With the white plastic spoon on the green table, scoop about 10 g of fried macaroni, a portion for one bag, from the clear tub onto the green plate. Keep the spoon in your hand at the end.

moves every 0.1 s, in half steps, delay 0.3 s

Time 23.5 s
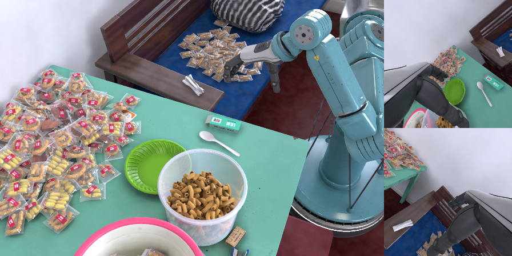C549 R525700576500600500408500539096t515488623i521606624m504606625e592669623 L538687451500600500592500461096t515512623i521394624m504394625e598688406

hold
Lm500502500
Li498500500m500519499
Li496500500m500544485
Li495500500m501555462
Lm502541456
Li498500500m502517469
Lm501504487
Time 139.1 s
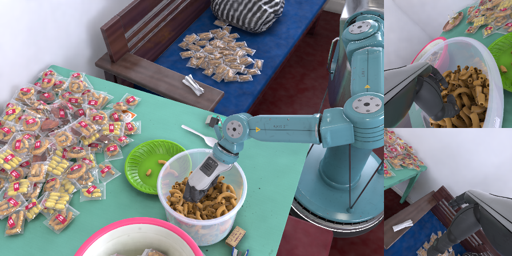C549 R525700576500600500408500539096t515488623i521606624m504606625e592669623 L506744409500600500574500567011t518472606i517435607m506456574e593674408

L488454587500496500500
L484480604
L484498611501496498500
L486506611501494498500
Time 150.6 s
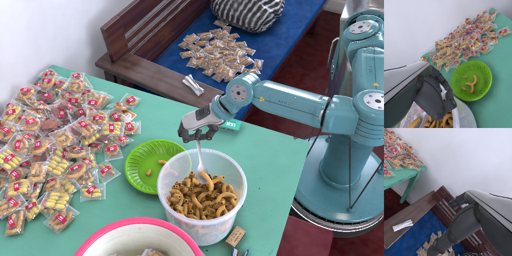C549 R525700576500600500408500539096t515488623i521606624m504606625e592669623 L503726438500600500600500508000t518463606i519445607m507456570e593673408

L456486542491492495500
L448490548493490496500
L442494554496490499500
L438498559498488499500e425526561
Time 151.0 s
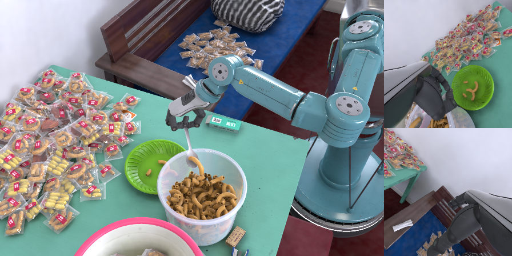C549 R525700576500600500408500539096t515488623i521606624m504606625e592669623 L495723445505600493599496513000t518463606i519445607m507456570e579679413

L435498560499486502500
L431498559499486502500
L431502559500486500500
L434512558502486501500
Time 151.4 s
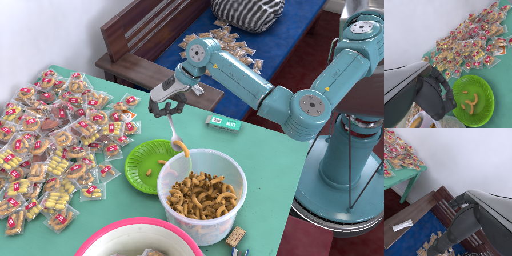C549 R525700576500600500408500539096t515488623i521606624m504606625e592669623 L483721456508599491598494521000t518463606i519445607m507456570e562686424

L438526553501484503500
L447546539501484504500
L458562524501486503500
L472574507503490503500
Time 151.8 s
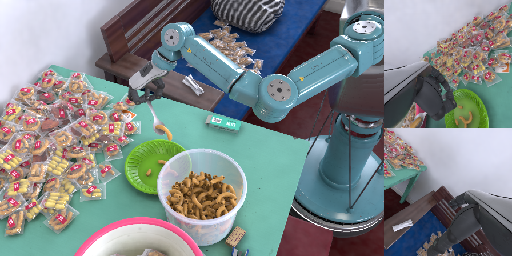C549 R525700576500600500408500539096t515488623i521606624m504606625e592669623 L469722469509599492595493531000t518463606i519445607m507456570e548689441

L484578499503492503500
L489580494503492503500
L489580494503492503500
L489576494507492504500e504524508
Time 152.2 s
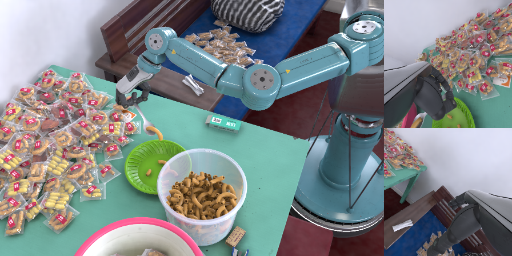C549 R525700576500600500408500539096t515488623i521606624m504606625e592669623 L460734475509599494591494540000t518463606i519445607m507456570e542693452

L490564492510490508500e506520500
L491534495519490513500
L493504496526492517500
L496480492532494519500
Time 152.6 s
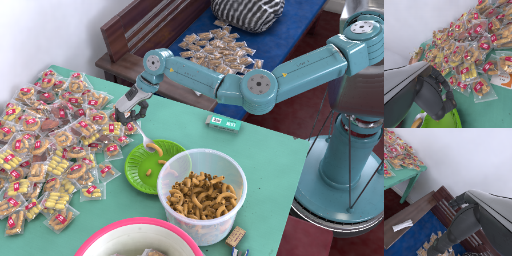C549 R525700576500600500408500539096t515488623i521606624m504606625e592669623 L458750474507600498589494546000t518463606i519445607m507456570e543700455

L499470491533496522500
L499466489533496522500
L500466487533496520500
L503468486533494520500
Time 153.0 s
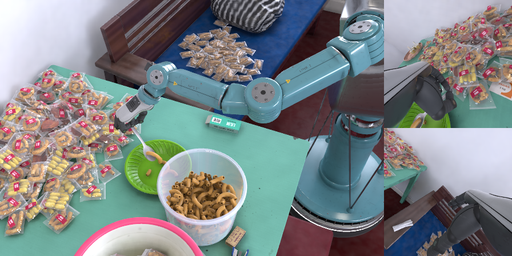C549 R525700576500600500408500539096t515488623i521606624m504606625e592669623 L456753473496599515586496550000t518463606i519445607m507456570e546702448

L506470483533494522500
L508472482531496521500
L509474480532496519500
L510476478533496520500
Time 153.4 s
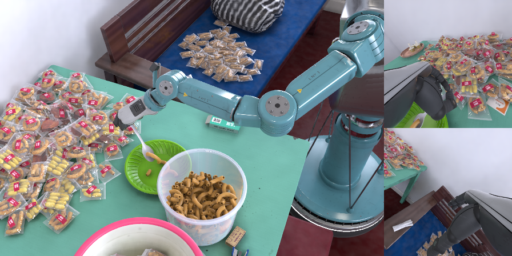C549 R525700576500600500408500539096t515488623i521606624m504606625e592669623 L455746472481591537585497552000t518463606i519445607m507456570e553702437

L511476474533496520500
L511480472531494521500
L513484475530494518500
L509490486520498511500
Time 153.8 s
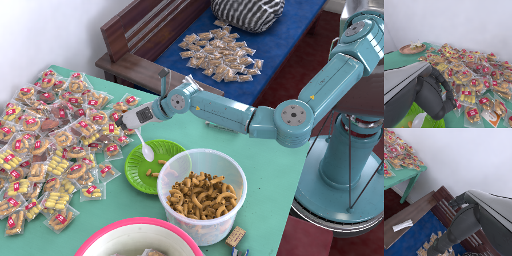C549 R525700576500600500408500539096t515488623i521606624m504606625e592669623 L456739468466576556584497554000t518463606i519445607m507456570e561700427

hold
L500500500
hold
hold
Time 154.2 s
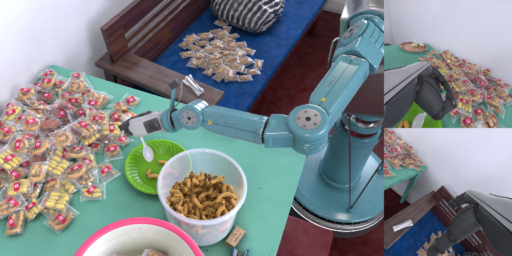C549 R525700576500600500408500539096t515488623i521606624m504606625e592669623 L458735464456559568582497557000t518463606i519445607m507456570e568697421

L487482513489500494500
L476464526479498487500
L473456535475498481500
L476458534475500479500
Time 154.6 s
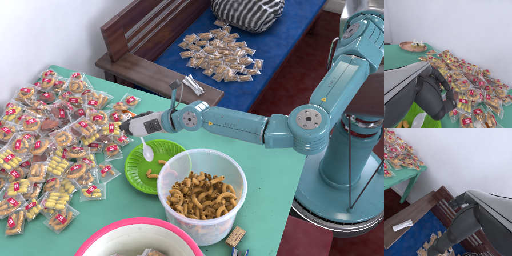C549 R525700576500600500408500539096t515488623i521606624m504606625e592669623 L459735464456559568583496556000t518463606i519445607m507456570e568697421

L477458530475500481500e447490552
L477460530475500481500
L478460528475498481500
L480466527476498483500t501497498i500502500
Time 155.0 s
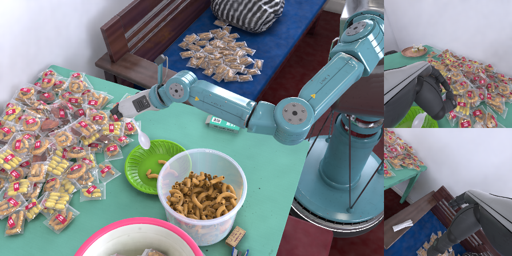C549 R525700576500600500408500539096t515488623i521606624m504606625e592669623 L453727470465575556582495557000t518463606i519445607m507456570e559698429

L487478514484500490500
L496492505493500496500
hold
hold
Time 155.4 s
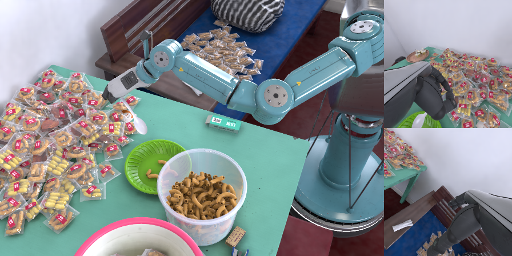C549 R525700576500600500408500539096t515488623i521606624m504606625e592669623 L449719475475587542581495559000t518463606i519445607m507456570e548694441

hold
hold
hold
hold
hold
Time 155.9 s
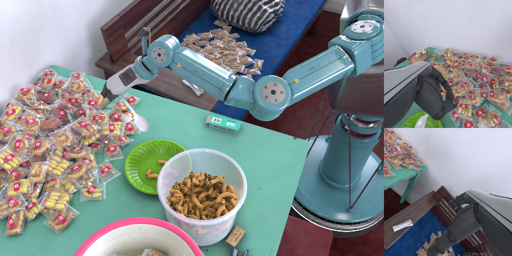C549 R525700576500600500408500539096t515488623i521606624m504606625e592669623 L449719475476588540581495559000t519463606i519445608m507456570e547694443

hold
hold
hold
hold
Li500503498
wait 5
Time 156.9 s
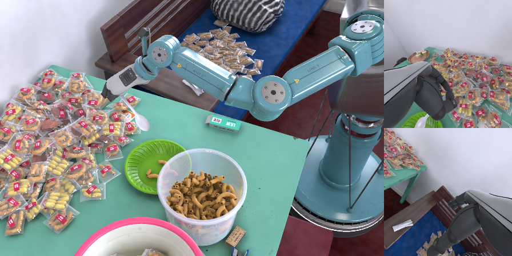C549 R525700576500600500408500539096t515488623i521606624m504606625e592669623 L449719475476588540581495559000t519463606i519445608m507456570e547694443

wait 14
Lt500497499m500500499
hold
hold
hold
Lm500500499
hold
hold
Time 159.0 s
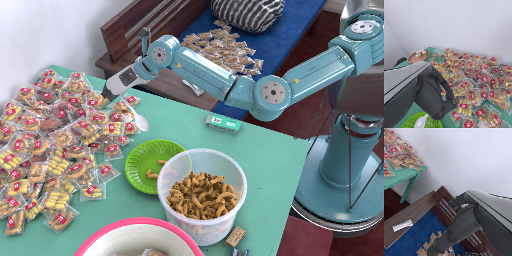C549 R525700576500600500408500539096t515488623i521606624m504606625e592669623 L449719475476588540581495559000t518463606i519445608m507456569e547694443

hold
hold
hold
hold
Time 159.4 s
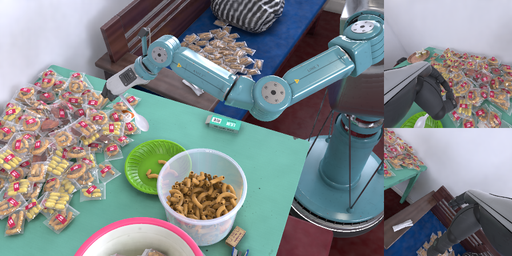C549 R525700576500600500408500539096t515488623i521606624m504606625e592669623 L449719475476588540581495559000t518463606i519445608m507456569e547694443

hold
hold
hold
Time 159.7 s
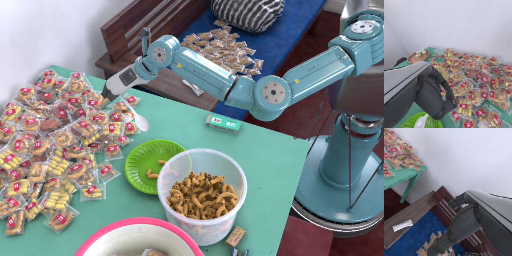C549 R525700576500600500408500539096t515488623i521606624m504606625e592669623 L449719475476588540581495559000t518463606i519445608m507456568e547694443

hold
hold
hold
hold
hold
hold
hold
hold
hold
hold
hold
hold
hold
hold
hold
hold
hold
hold
hold
hold
hold
hold
hold
hold
hold
hold
hold
hold
hold
hold
Lt499497498i501504498
hold
hold
hold
hold
hold
hold
hold
hold
hold
hold
hold
hold
hold
hold
hold
hold
hold
hold
hold
hold
hold
hold
hold
hold
hold
hold
hold
hold
hold
hold
hold
hold
hold
hold
hold
Lt501496499i500503499
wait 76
done
